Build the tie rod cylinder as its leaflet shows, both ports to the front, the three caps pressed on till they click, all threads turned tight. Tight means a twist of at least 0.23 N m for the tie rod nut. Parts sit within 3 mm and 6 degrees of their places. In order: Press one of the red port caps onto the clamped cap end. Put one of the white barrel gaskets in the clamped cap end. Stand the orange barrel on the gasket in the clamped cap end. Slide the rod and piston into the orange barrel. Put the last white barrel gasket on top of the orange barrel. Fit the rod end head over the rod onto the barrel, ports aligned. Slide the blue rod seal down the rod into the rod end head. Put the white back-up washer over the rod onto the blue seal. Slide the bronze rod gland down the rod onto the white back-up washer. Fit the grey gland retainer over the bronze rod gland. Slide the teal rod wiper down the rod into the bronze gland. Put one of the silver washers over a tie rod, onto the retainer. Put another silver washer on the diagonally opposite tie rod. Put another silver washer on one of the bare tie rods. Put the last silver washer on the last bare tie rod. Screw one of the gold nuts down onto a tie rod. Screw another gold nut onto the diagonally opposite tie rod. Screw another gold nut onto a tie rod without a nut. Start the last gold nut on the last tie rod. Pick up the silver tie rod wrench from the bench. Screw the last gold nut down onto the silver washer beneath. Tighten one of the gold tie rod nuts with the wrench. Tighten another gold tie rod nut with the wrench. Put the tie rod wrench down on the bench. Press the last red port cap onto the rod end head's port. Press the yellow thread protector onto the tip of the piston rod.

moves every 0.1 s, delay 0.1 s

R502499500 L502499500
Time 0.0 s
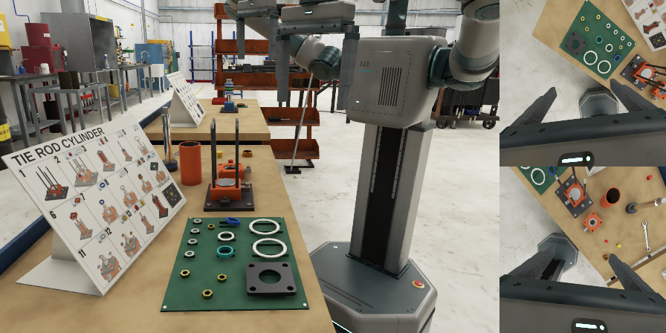C519 R504501536500600500429500570128e489450618 L528519412500600500429500570128e613465421

B504503495
B513511483
B526520467
B537527454
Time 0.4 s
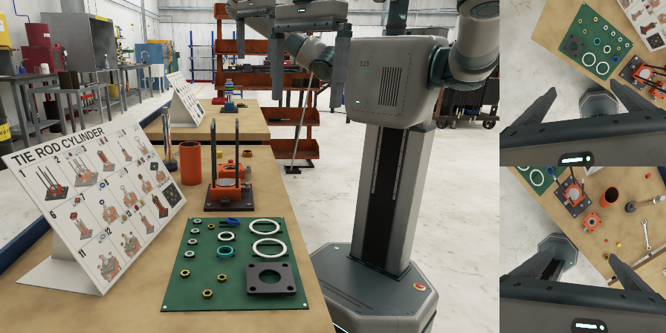C519 R503500537500600499433500574128e491450617 L521518412500600500433500574128e605465415

B543531447
B543532446
B538528452
B528521464
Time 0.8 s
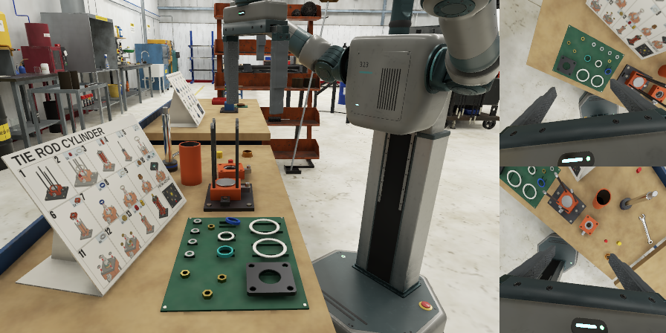C519 R496501533501600500445500583128e498450617 L494520407501600501445500583128e579465399

B515511480
L503497504
hold
hold
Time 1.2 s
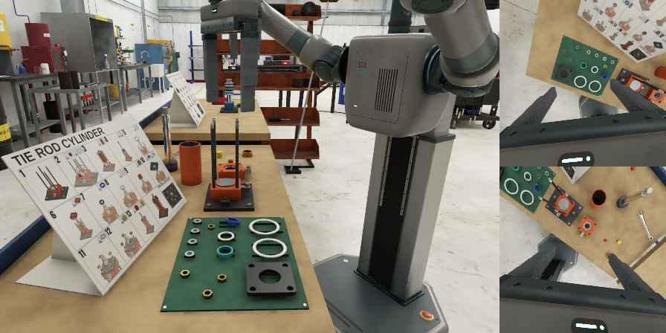C519 R495500534500600500448500585128e499450618 L489519408500600500447500585128e573464396

hold
hold
hold
hold
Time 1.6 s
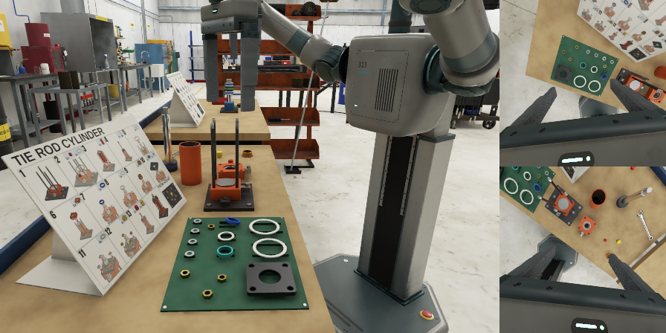C519 R494501534500600500447500585128e499450617 L489520408500600500447500585128e573465397

hold
hold
hold
hold
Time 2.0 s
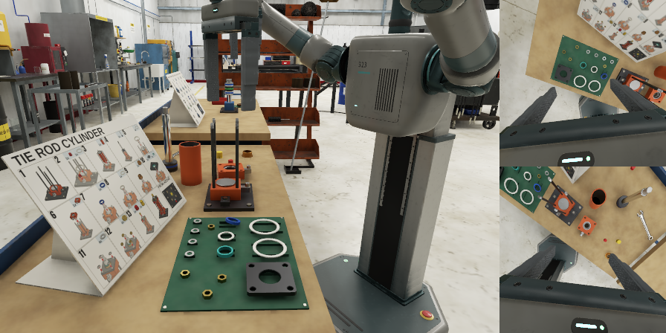C519 R495501534500600500448500585128e499450617 L489519408500600500447500585128e573465397

R499514506500502500460
R497529513500505500460
R495545520500508500460e495528521
R493554524500509500460e496533524
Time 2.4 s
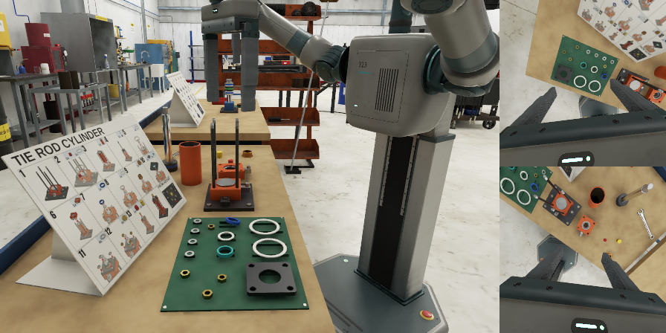C519 R493508537500600500451500587083e498455621 L489519408500600500447500585128e573465397

R493559525500509500460e497536526
R493560526500510500483e498538526
R494560526500510500500e499539526
R493560526500510501500e500541525
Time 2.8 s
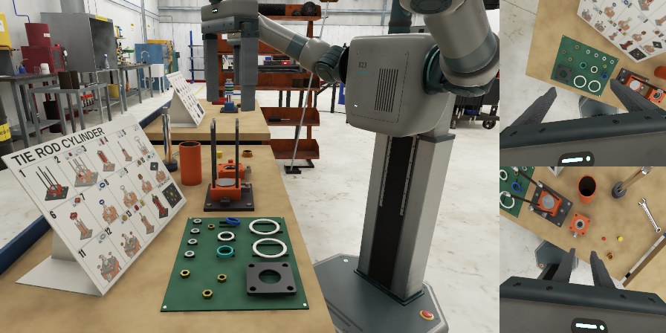C519 R491527545501600500461500592036e498466629 L489519408500600500447500585128e573465397

R493561526500510501500e502540524
R493561526500510501500e504540524
R493561526500510500500e506538523
R493560526500510500500e507540522
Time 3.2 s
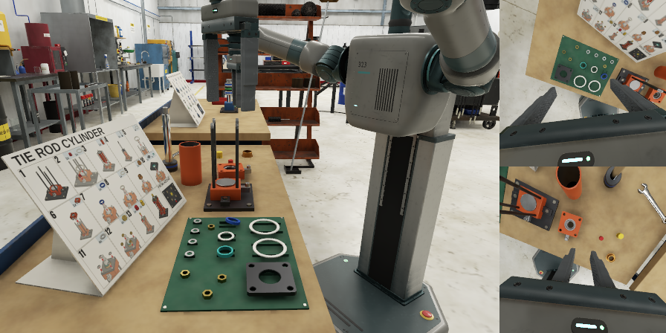C519 R488546553500600500471500596036e499479638 L489519408500600500447500585128e573465397

R493560526500510500500e508543521
R493560526500510501500
R493561526500510501500
R493561526500510501500
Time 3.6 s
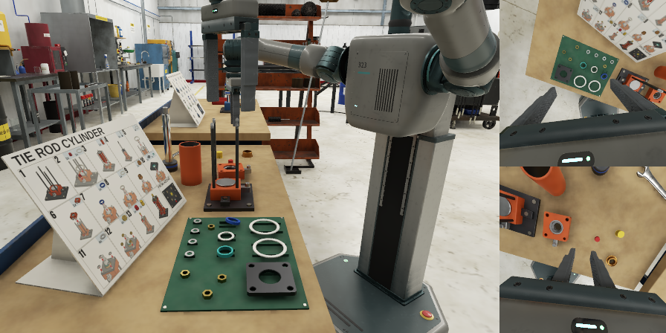C519 R485566561501600500482500598036e502492645 L489519408500600500447500585128e573465397

R493560527500510501500
R493559527500510501500
R493556525500509501500e510524512
R494549522500508501500
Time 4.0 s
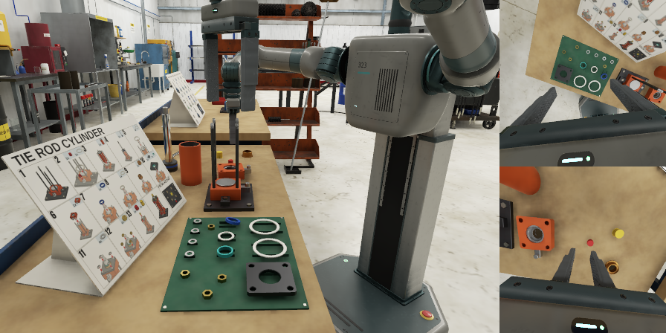C519 R483583569500600500491500600036e505499649 L489519408500600500447500585128e573465397

R496534515
hold
hold
hold
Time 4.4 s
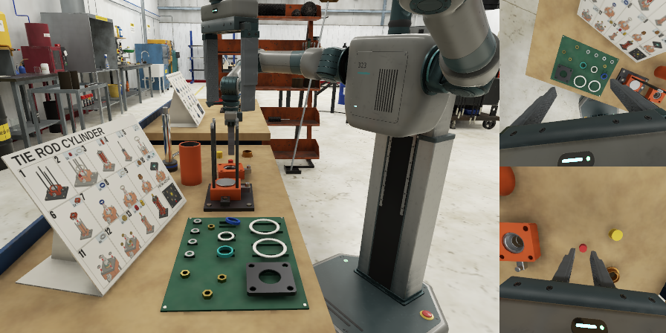C519 R481594573500600500497500600036e508504651 L489519408500600500447500585128e573465397

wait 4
R502497499
hold
hold
hold
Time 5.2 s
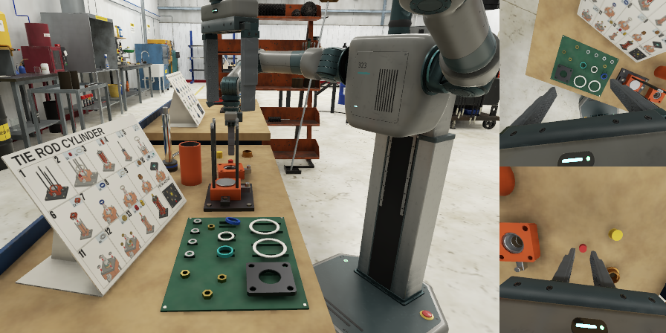C519 R481593573500600500497500600036e508504651 L489519408500600500447500585128e573465397

hold
R501511500
R500523501
R500529501
R501526501
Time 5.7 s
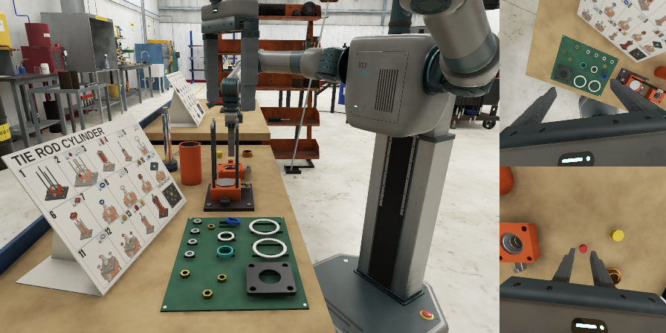C519 R481596573500600500497500600036e508504651 L489519408500600500447500585128e573465397

R501516501500501500500
R502508500
hold
hold
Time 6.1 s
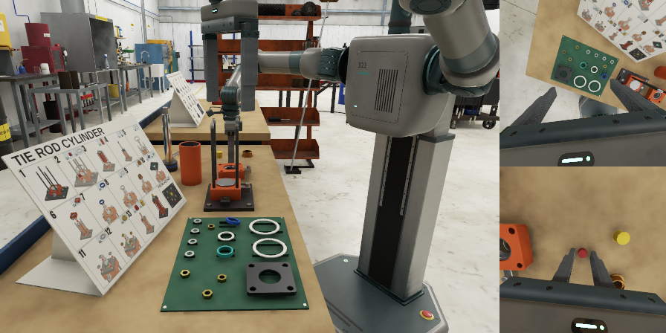C519 R481603574500600500497500600036e506505649 L489519408500600500447500585128e573465397

hold
R501499500500500500464
hold
hold
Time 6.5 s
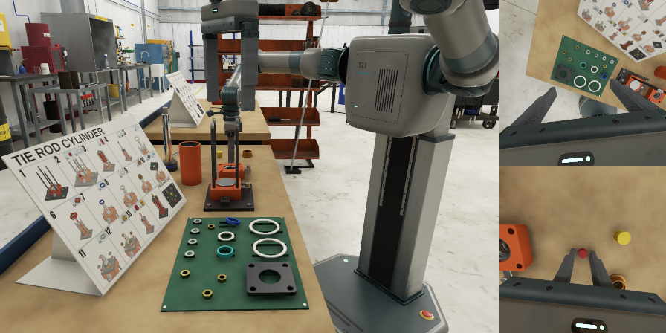C519 R481603574500600500497500600019e506505649 L489519408500600500447500585128e573465397

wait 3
R502482495
R505467488
R511455470
R518454454e471486470
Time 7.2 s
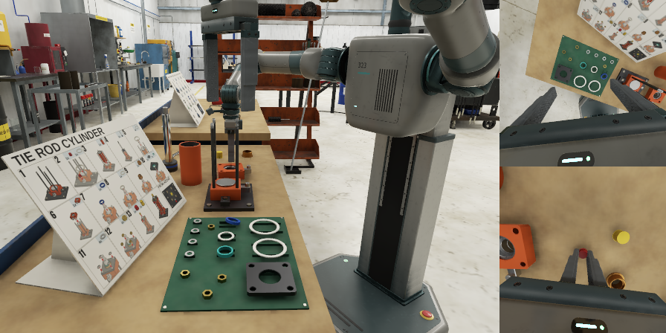C519 R482598572500600500498500600019e505504649 L489519408500600500447500585128e573465397

R522456439
R525460431
R526461426
R528462425e454471424
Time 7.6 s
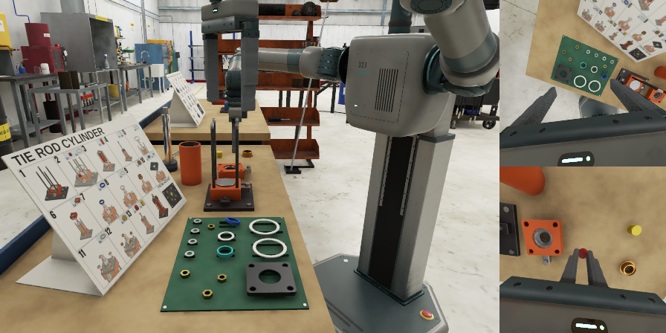C519 R488584553500600500498500600019e492498633 L489520408500600500447500585128e573465397

R528464424e458469419
R529466423e463470415
R529472421e469471409
R530480420
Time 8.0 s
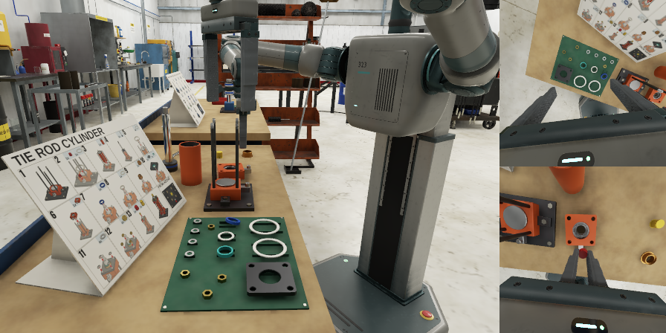C519 R496573529500600500498500600019e479488607 L489519408500600500447500585128e573465397

R529492420
R529504423
R526520431e490509415
R521534441e494517426
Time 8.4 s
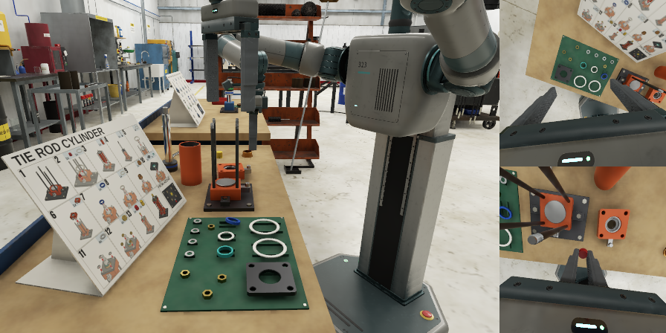C519 R504571505500600501498499600019e473485578 L489519408500600500447500585128e573465397

R509541453e496526444
R495541465e498527461
R482532478e498524483
R474522488
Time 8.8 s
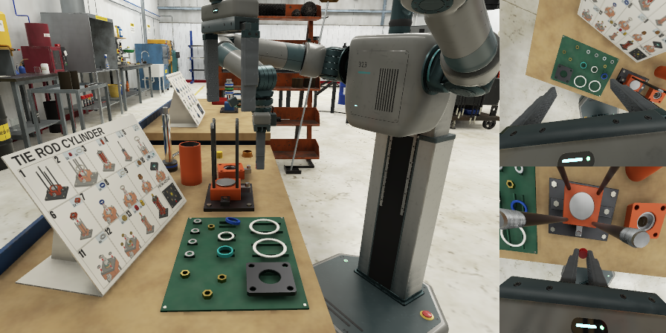C519 R507583490500600501497499600019e472492562 L489519408500600500447500585128e573464397

R477512496
hold
hold
hold
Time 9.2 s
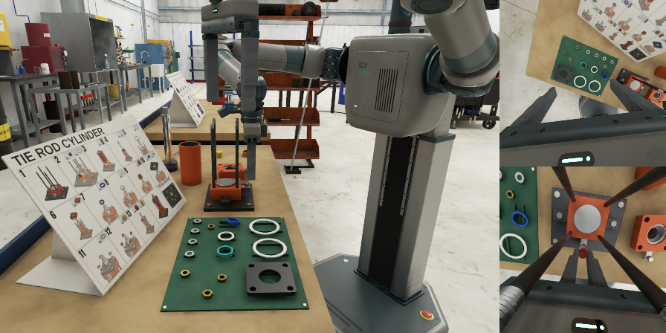C519 R500587488500600500498500600019e472494564 L489519408500600500447500585128e573465397

R500500500
hold
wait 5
R499503500
R498507500
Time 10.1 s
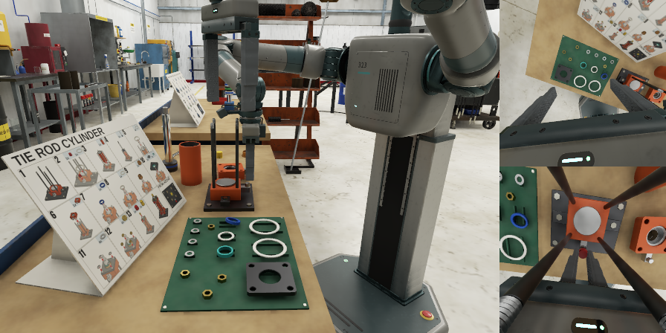C519 R500588488500600500497500600019e472494564 L489519408500600500447500585128e573465397

R498512500
R499515500
R500516501
R501515501
